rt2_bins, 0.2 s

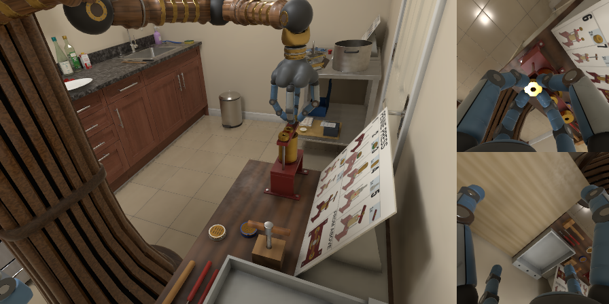R 550 -435 368, 0 0 -100, 0 100 0, 195, tips 0 -110 179, 109 0 179, 0 109 179, -109 0 179. L 632 409 222, 0 0 -100, 100 8 0, 23, tips 0 22 177, 21 0 177, 0 -21 177, -22 1 177. Camera 809 -354 590, -41 74 -53, 90 43 -10

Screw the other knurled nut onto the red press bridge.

0 128 128 128 128 128 128 0 128 128 128 128 128 128 128 128 128 128 128 128 129 128 130 128 128 122 245 128 128 128 128 128 128 128 128 128 128 128 128
